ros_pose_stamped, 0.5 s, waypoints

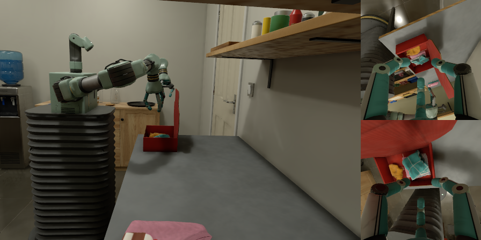R 472 -122 242, 13 21 -97, -65 -72 -24, 52, tips 0 -34 147, 30 17 146, -30 17 147. L 527 240 274, 9 -45 -89, 98 17 1, 52, tips 0 34 146, 29 -17 147, -30 -17 146. Base. Camera 470 -1425 443, 10 98 -20, 99 -9 4
right_pose: {position: {x: 0.4719, y: -0.1218, z: 0.2421}, orientation: {x: -0.927, y: 0.353, z: -0.024, w: 0.122}}
right_gripper: {position: 0.0523}
right_thumb: {thumb_x: 0.0000, thumb_y: -0.0342, thumb_z: 0.1469}
right_index: {index_x: 0.0296, index_y: 0.0169, index_z: 0.1464}
right_middle: {middle_x: -0.0296, middle_y: 0.0172, middle_z: 0.1465}
left_pose: {position: {x: 0.5271, y: 0.2403, z: 0.2737}, orientation: {x: 0.625, y: 0.743, z: -0.148, w: 0.186}}
left_gripper: {position: 0.0518}
left_thumb: {thumb_x: 0.0000, thumb_y: 0.0338, thumb_z: 0.1464}
left_index: {index_x: 0.0295, index_y: -0.0168, index_z: 0.1466}
left_middle: {middle_x: -0.0295, middle_y: -0.0169, middle_z: 0.1464}
base: {forward: 0.0000, left: 0.0000, turn_left: 0.000}

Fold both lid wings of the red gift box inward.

right_pose: {position: {x: 0.4967, y: -0.1812, z: 0.2719}, orientation: {x: -0.842, y: 0.499, z: 0.054, w: 0.195}}
right_thumb: {thumb_x: 0.0000, thumb_y: -0.0340, thumb_z: 0.1469}
right_index: {index_x: 0.0297, index_y: 0.0169, index_z: 0.1464}
right_middle: {middle_x: -0.0297, middle_y: 0.0173, middle_z: 0.1464}
left_pose: {position: {x: 0.5413, y: 0.2385, z: 0.2735}, orientation: {x: 0.638, y: 0.727, z: -0.164, w: 0.193}}
left_index: {index_x: 0.0294, index_y: -0.0174, index_z: 0.1465}
left_middle: {middle_x: -0.0297, middle_y: -0.0169, middle_z: 0.1463}
base: {forward: 0.0000, left: 0.0002, turn_left: 0.000}
